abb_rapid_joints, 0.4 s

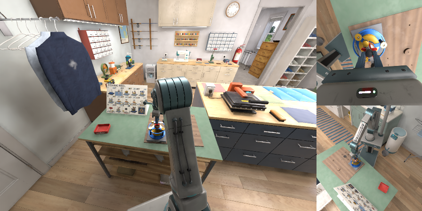R joints -2 24 -11 100 6 56 -70, 570 -51 999, 1 1 -100, 86 -51 0, 23. Torso joints 507. Base. Camera 22 123 1538, 78 -26 -57, -31 -95 0
MoveAbsJ [-2.4,24.2,-10.9,100.0,6.0,55.5,-70.3], vmax, fine, tool0;
g_MoveTo 22.5;
Set_torso [507.2];
Set_base [0.0,0.0,0.0];

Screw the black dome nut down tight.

MoveAbsJ [-9.7,25.6,-20.3,99.5,10.8,56.5,-37.3], vmax, fine, tool0;
g_MoveTo 0.4;
